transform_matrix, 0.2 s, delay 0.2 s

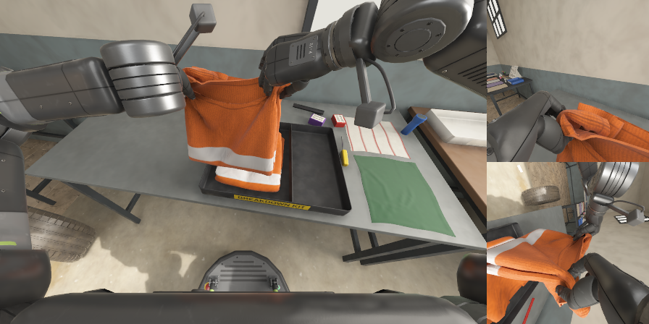R 440 -73 370, 67 -1 -75, 4 100 2, 7, tips 26 36 123, 22 60 127, 9 57 128, -12 48 119, -28 85 110. L 472 135 354, 59 -21 -78, -64 -71 -30, 8, tips 8 -30 122, 22 -52 126, 2 -54 130, -13 -47 122, -28 -49 109. Base. Head 0 50. Camera 94 2 562, 60 0 -80, 0 -100 0
right matrix: -0.745 0.044 0.665 0.440 0.047 0.999 -0.013 -0.073 -0.665 0.021 -0.746 0.370; gripper: 0.007; thumb: 0.026 0.036 0.123; index: 0.022 0.060 0.127; middle: 0.009 0.057 0.128; ring: -0.012 0.048 0.119; little: -0.028 0.085 0.110
left matrix: 0.489 -0.639 0.593 0.472 -0.673 -0.709 -0.210 0.135 0.555 -0.297 -0.777 0.354; gripper: 0.008; thumb: 0.008 -0.030 0.122; index: 0.022 -0.052 0.126; middle: 0.002 -0.054 0.130; ring: -0.013 -0.047 0.122; little: -0.028 -0.049 0.109
base: 0.000 0.000 0.000
head: 0.002 0.874

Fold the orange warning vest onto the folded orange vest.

right matrix: -0.745 0.043 0.666 0.439 0.047 0.999 -0.011 -0.076 -0.666 0.023 -0.746 0.370; gripper: 0.000; thumb: 0.022 0.078 0.099; index: 0.019 0.028 0.112; middle: 0.005 0.039 0.118; ring: -0.011 0.047 0.119
left matrix: 0.489 -0.637 0.596 0.471 -0.674 -0.709 -0.206 0.134 0.554 -0.301 -0.776 0.355; gripper: 0.000; thumb: 0.020 -0.073 0.101; index: 0.018 -0.023 0.110; middle: 0.006 -0.033 0.117
